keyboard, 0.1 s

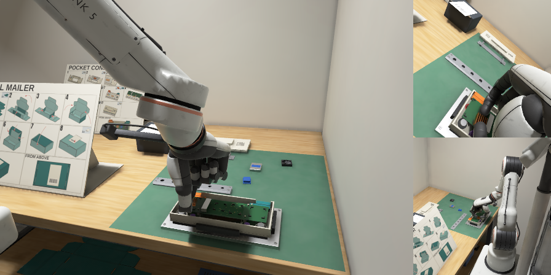R -44 347 519, 0 100 2, 20 -2 98, 5, tips 24 47 155, 25 84 157, 9 63 89, -14 60 80, -31 59 73. Base. Camera 1199, -1 36 93, 100 4 0

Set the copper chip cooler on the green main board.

> d16 f2 w1 e1 x5 ring 0 1 -1
